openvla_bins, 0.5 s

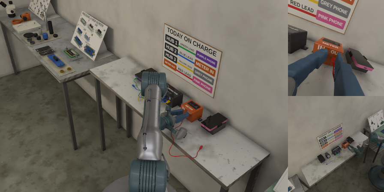R 240 107 1727, 79 -22 57, 61 43 -67, 25. Base. Camera 2024, 1 -80 -59

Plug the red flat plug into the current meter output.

137 124 134 128 128 128 70 128 128 128
